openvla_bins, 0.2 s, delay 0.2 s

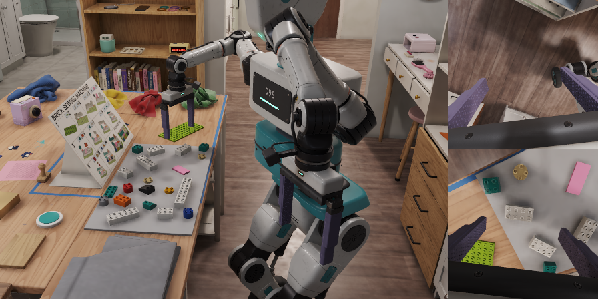R -175 -77 1809, -1 89 45, -60 36 -72, 128. L 159 173 927, -1 89 45, -45 -41 79, 128. Base. Camera 861, 1 -89 -45

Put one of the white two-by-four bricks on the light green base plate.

131 132 131 128 128 128 175 128 128 128 128 128 128 255 128 128 128
